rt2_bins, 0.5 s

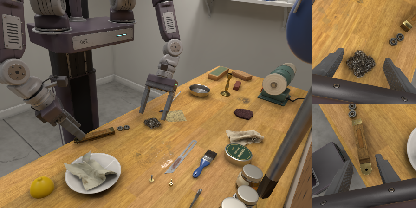R 399 -330 950, 18 50 -85, 94 -34 0, 48. L 506 -77 949, 13 -54 -83, -97 -24 0, 82. Camera 949 -641 1395, -53 69 -49, 77 63 6

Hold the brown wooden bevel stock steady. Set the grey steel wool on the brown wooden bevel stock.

0 128 129 107 128 128 128 143 129 128 107 128 128 128 65
